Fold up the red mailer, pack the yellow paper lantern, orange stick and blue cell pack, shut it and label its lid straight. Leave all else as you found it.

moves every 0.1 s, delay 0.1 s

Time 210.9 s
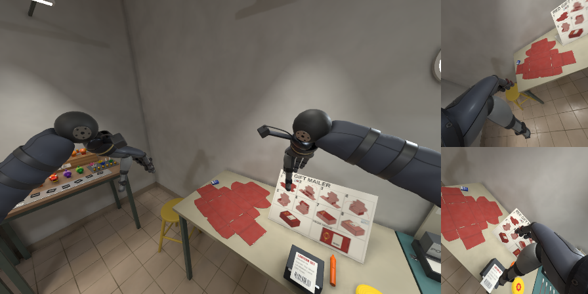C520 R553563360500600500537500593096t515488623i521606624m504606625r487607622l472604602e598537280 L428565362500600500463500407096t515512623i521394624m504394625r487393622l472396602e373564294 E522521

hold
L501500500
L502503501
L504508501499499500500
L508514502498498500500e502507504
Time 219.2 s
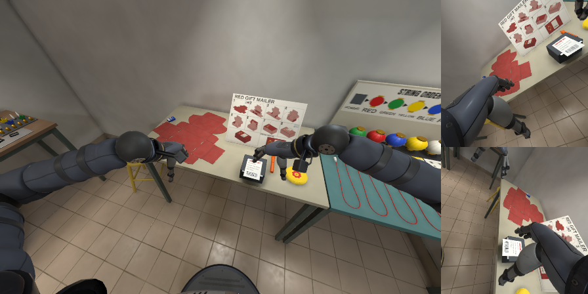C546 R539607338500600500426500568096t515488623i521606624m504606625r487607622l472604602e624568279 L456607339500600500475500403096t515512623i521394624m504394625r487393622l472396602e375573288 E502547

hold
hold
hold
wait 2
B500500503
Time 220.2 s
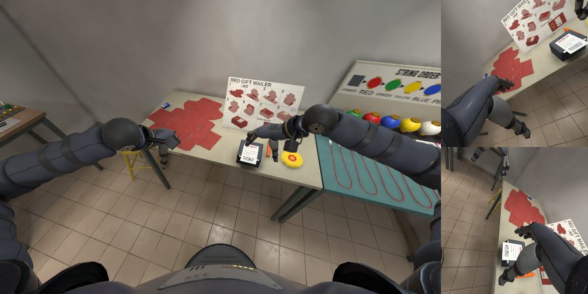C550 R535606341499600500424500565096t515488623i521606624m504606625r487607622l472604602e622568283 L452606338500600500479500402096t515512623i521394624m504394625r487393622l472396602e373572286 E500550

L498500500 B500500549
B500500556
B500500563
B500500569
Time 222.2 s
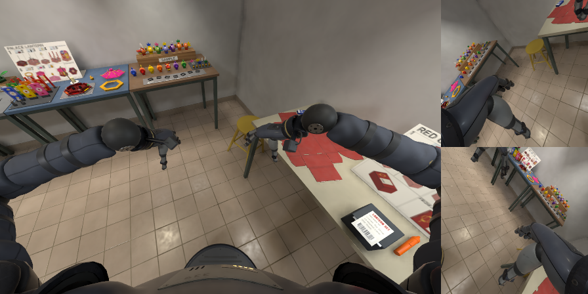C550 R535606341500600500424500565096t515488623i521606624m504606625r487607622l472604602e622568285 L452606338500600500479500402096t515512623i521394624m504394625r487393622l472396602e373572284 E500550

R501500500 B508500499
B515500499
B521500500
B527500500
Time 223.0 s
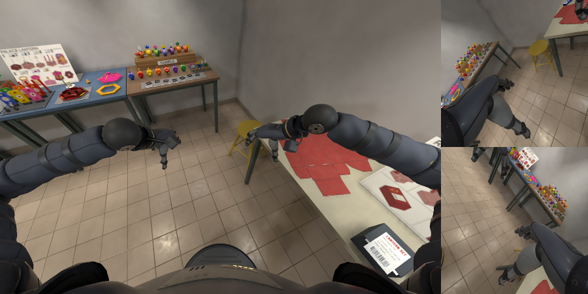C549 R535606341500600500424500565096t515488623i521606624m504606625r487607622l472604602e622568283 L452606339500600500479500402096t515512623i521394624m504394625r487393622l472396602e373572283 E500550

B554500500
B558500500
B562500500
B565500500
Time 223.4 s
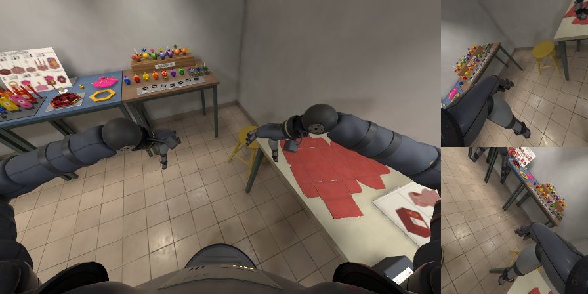C549 R535606341500600500424500565096t515488623i521606624m504606625r487607622l472604602e622568282 L452606339500600500479500402096t515512623i521394624m504394625r487393622l472396602e373572281 E500550

B567500501
B569500501
B571500500
B571500500
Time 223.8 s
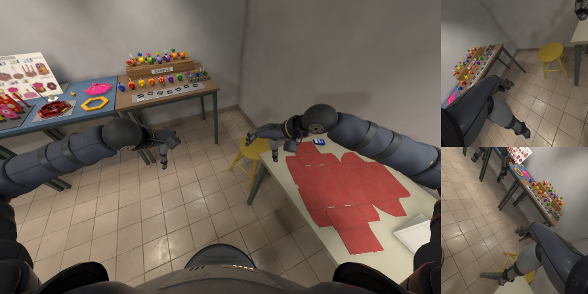C550 R535606341500600500424500565096t515488623i521606624m504606625r487607622l472604602e622568281 L452606339500600500479500402096t515512623i521394624m504394625r487393622l472396602e373572281 E500550

B571500500
B571500500
B570500500
B567500500
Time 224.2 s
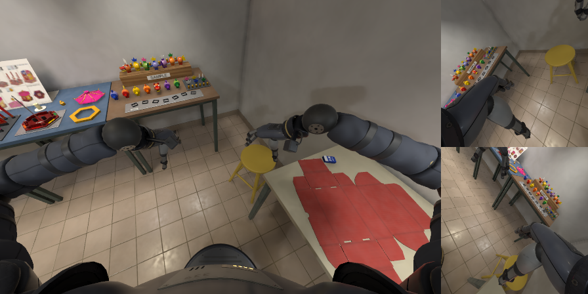C550 R535606341500600500424500565096t515488623i521606624m504606625r487607622l472604602e622568281 L452606339500600500479500402096t515512623i521394624m504394625r487393622l472396602e373572281 E500550

B565500500
B563500500
B559500501
B555500501
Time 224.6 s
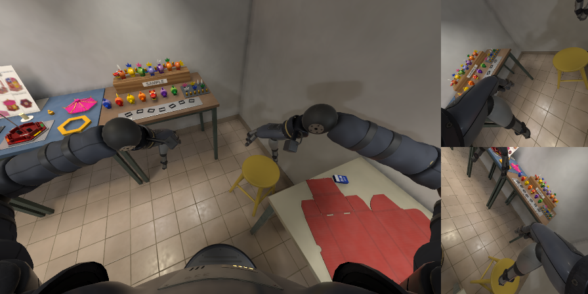C550 R535606341500600500424500565096t515488623i521606624m504606625r487607622l472604602e622568281 L452606339500600500479500402096t515512623i521394624m504394625r487393622l472396602e373572281 E500550

B551500500
B546500500
B540500500
B534500500
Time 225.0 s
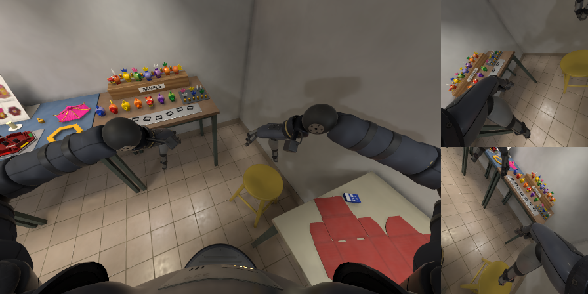C550 R535606340500600500424500565096t515488623i521606624m504606625r487607622l472604602e622568282 L452607338500600499479499402096t515512623i521394624m504394625r487393622l472396602e373572282 E500550

B529500500
B523500500
B516500500
B509500500
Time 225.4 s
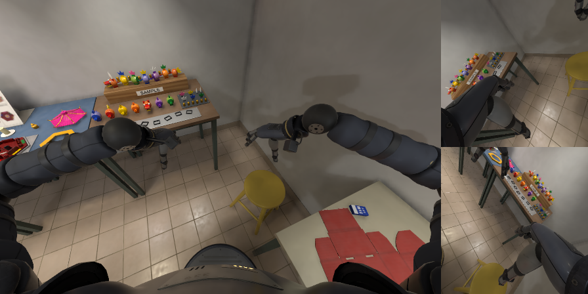C550 R535606340500600500424500565096t515488623i521606624m504606625r487607622l472604602e622568283 L452607338500600499479499402096t515512623i521394624m504394625r487393622l472396602e373572283 E500550

hold
B501500496
B500500489
B500500481
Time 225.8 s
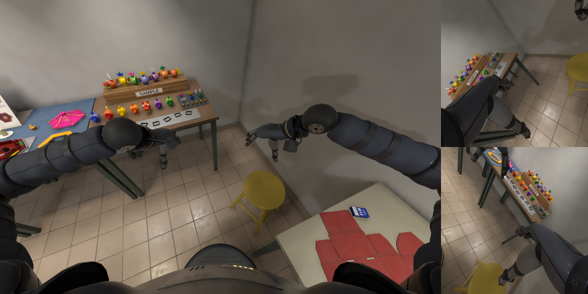C549 R535606341500600500424500565096t515488623i521606624m504606625r487607622l472604602e622568286 L452606339500600500479500402096t515512623i521394624m504394625r487393622l472396602e373572284 E500550

B500500474
B500500467
R501500499 B500500461
L501499499 B500500455
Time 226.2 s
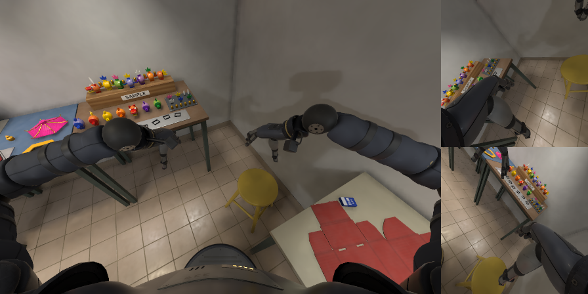C550 R535606341500600500424500565096t515488623i521606624m504606625r487607622l472604602e621568286 L452606339500600500479500402096t515512623i521394624m504394625r487393622l472396602e372572282 E500550

B500500449
R501500500 L501500500 B500500443
B500500439
L501500500 B500500434
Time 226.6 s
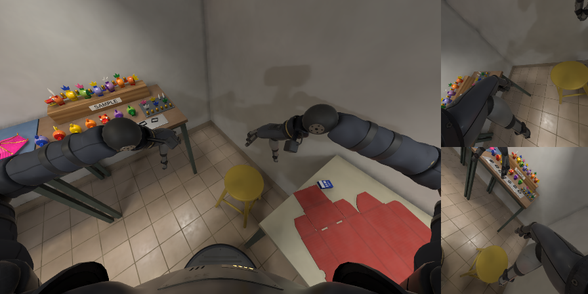C550 R535606340500600500424500565096t515488623i521606624m504606625r487607622l472604602e621568287 L453606338500600500479500402096t515512623i521394624m504394625r487393622l472396602e372572282 E500550

B500500430
B500500426
B500500424
B500500421
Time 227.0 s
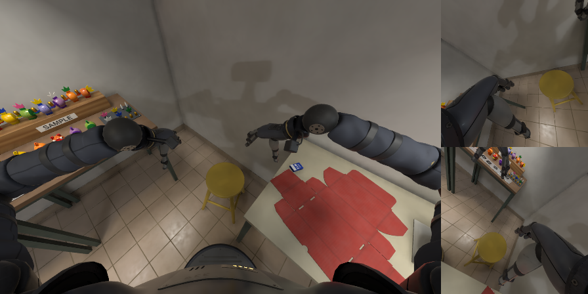C550 R535606340500600500424500565096t515488623i521606624m504606625r487607622l472604602e620568288 L453606339500600500479500402096t515512623i521394624m504394625r487393622l472396602e371572281 E500550

R501500499 L501500500501501500500 B500500419
B500500418
L500500499500500500500 B500500418
R500499500 B500500418
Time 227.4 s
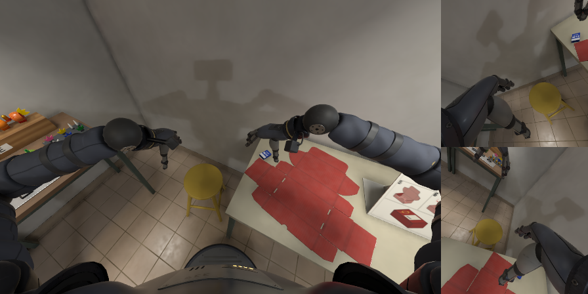C550 R535606340500600500424500565096t515488623i521606624m504606625r487607622l472604602e620567288 L453606339500600500478500402096t515512623i521394624m504394625r487393622l472396602e371573281 E500550

B500500419
B500500420
B500500422
B500500425
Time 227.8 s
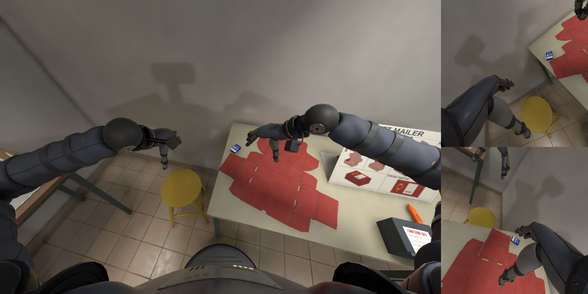C550 R535606340500600500424500565096t515488623i521606624m504606625r487607622l472604602e620567288 L453606339500600500478500402096t515512623i521394624m504394625r487393622l472396602e371572281 E500550

B500500428
B500500432
B500500437
R499500500 B500500442
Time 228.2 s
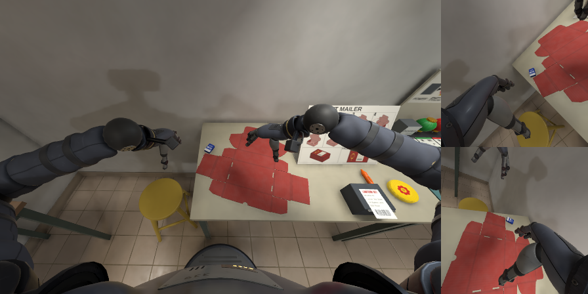C550 R535606340500600500424500565096t515488623i521606624m504606625r487607622l472604602e621567287 L453606339500600500478500402096t515512623i521394624m504394625r487393622l472396602e371572282 E500550

B500500447
B500500452
B500500458
L499500499 B500500465
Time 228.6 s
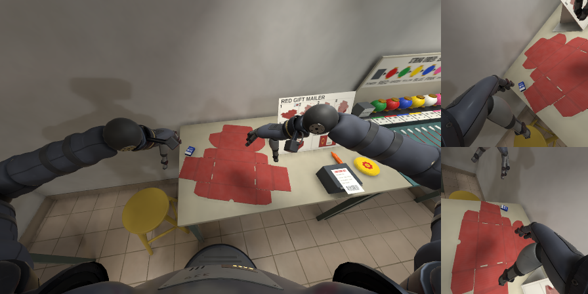C550 R535606341500600500424500565096t515488623i521606624m504606625r487607622l472604602e621568286 L453606339500600500478500402096t515512623i521394624m504394625r487393622l472396602e372572283 E500550

B500500472
B500500479
R498500500 L499500500 B500500486
L498500500 B500500493
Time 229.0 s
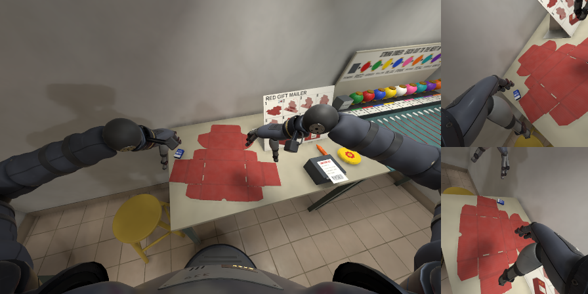C550 R535606341500600500424500565096t515488623i521606624m504606625r487607622l472604602e622568285 L453606339500600500478500402096t515512623i521394624m504394625r487393622l472396602e372572284 E500550

hold
hold
hold
hold
hold
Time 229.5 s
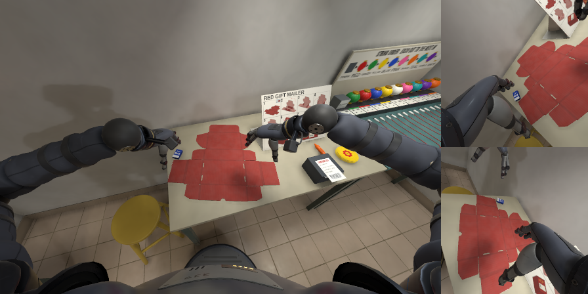C550 R535606341500600500424500565096t515488623i521606624m504606625r487607622l472604602e622568285 L452606339500600500478500402096t515512623i521394624m504394625r487393622l472396602e373572284 E500550

Li499500500m500508500r500503501
Li497500500m500530494r500525500l501510505
Li495500500m501553474r501555484l504540505
Li495500500m502552453r502559458l507562484
Lm502531457r502539446l506552457
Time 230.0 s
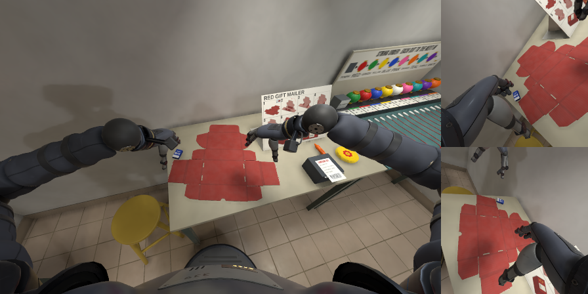C550 R535606341500600500424500565096t515488623i521606624m504606625r487607622l472604602e622568285 L452606339500600500478500402087t515512623i518395624m504426618r488421621l473410608e373572284 E500550

Lr502514465l503525456
Lr501502487l500503472
Lm500500498r500500498l500500493
Lm500500499r500499496l500500496
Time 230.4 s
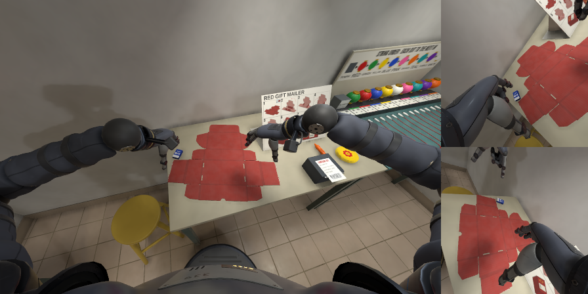C550 R535606341500600500424500565096t515488623i521606624m504606625r487607622l472604602e622568285 L452606339500600500478500402072t515512623i515395624m506457575r490461570l478461564e373572284 E500550

hold
Ri499500500m500487500r500495501 Lr500500498
Ri496500500m500461491r500472499l501485506 Lr500500499
Ri495500500m501443468r501440477l505454502
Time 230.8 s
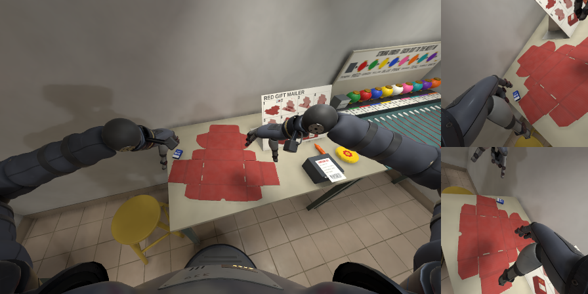C550 R535606341500600500424500565096t515488623i521606624m504604625r487606622l472604602e622568285 L452606339500600500478500402072t515512623i515395624m506457575r490460567l478461560e373572284 E500550

Ri495500500m502453454r502441452l507437478
Rm502477460r505466447l506452454
Rr502492467l504481457
Rm501499492l500499478
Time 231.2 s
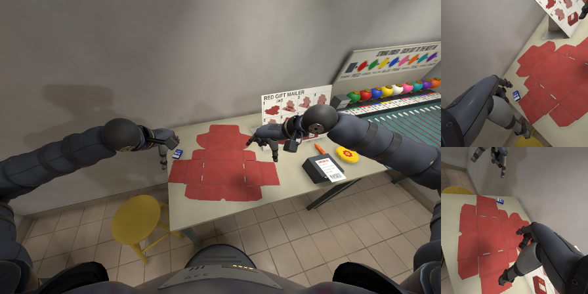C550 R535606341500600500424500565072t515488623i515605624m506544582r490540579l478540584e622568285 L452606339500600500478500402072t515512623i515395624m506457575r490460566l478461560e373572284 E500550

Rl500501493
Rr500500499
Rr500500499l501500498
hold
hold
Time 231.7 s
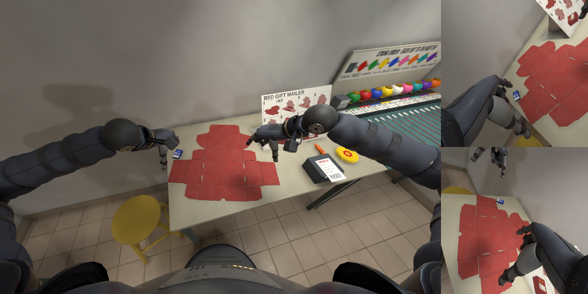C550 R535606341500600500424500565072t515488623i515605624m507543574r490540566l479539560e622568285 L452606339500600500478500402072t515512623i515395624m506457575r490460566l478461560e373572284 E500550

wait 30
R488517508500493500500t500505502i500490502 L514514493501498500500t500495502i500511502
R475535517500486500500t500512502 L529529487503496500500t500488501i500517498
R471542521500483500500t500511501i500491501 L534535486503496500500t500489501i500516497
R472541521500483500500t500505500i500495500 L534534486503496499500t500489499i500512488
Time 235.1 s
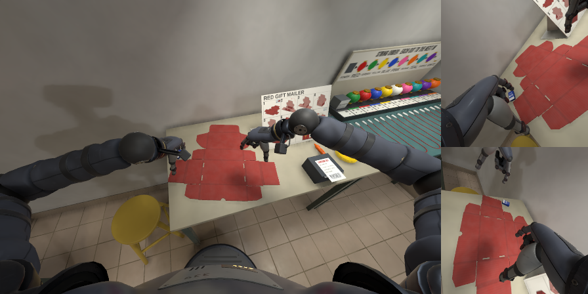C549 R529614345500600500417500556063t515493624i515598625m507543574r490540566l479539560e617572290 L458613336500600502481502402061t515507624i515405625m506457575r490460566l478461560e377578288 E500550

R472540519500483500500t500502500 L534533484503496499500t500490494i501511484
R471539517501483500500t500503500i500496500 L533533483503496500500t500488487i500504492
R472539517501484500500t500514501i501487501m500500498r500500498l500501498 L533533484504495500500t500488484i500503494e534532507
R476541517501486500500t500503500i500496500m499500500r500500499l500501500 L534534485504495500500t501489495i501506497m500500499r500500499l501499499e535531505
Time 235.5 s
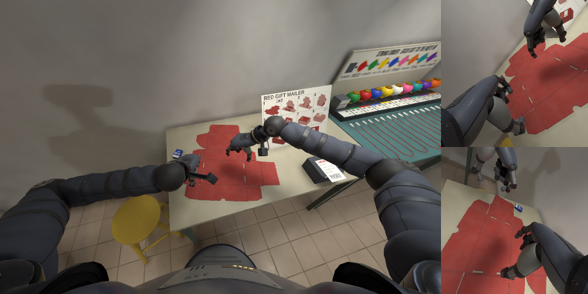C550 R515634354500600499404500530052t515501625i515591625m507543574r490540566l479539560e603582300 L475630328500600507488507401036t516489616i516420610m506457575r490460566l478461560e390593292 E500550

R484544512501490500500t500498500i500504500r500500501 L534534485503496500500t499502502i500502497m500500499l501500500e536530502
R492545506501495500500t500494499m500500501r500500501l500500501 L532533485503496499500t500500497m500499500
R497541502501498500500 L527533487503497499500m500500501
R499535500 L521534490502498500500i500499500
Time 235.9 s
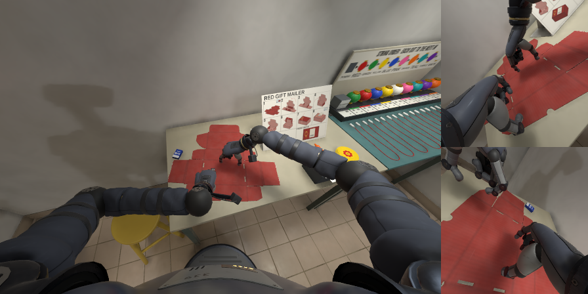C550 R509654358500600499401500517051t515502625i515592626m506543574r490540566l478540559e590590304 L490645322501599512495512401031t516485611i516423607m506456574r490460566l479461560e406606293 E500550

R500529499 L512537494e513513492
R500523500 L504538498500499500500e504508492
R502518499 L500531501e501506493
Ri499502499 L499522504
